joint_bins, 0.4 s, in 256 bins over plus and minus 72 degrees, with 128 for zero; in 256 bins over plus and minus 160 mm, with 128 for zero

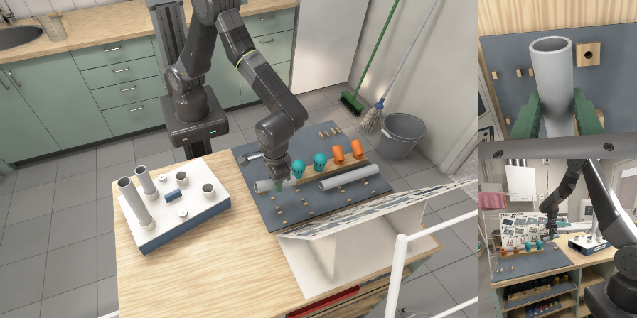R joints -19 44 73 4 61 -72, 612 141 92, 0 7 -100, -100 1 0, 33. Torso joints 467. Base. Camera 1084 -108 800, -64 19 -74, 33 94 -5

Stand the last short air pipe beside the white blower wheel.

125 121 140 98 135 144 43 128 128 128 128
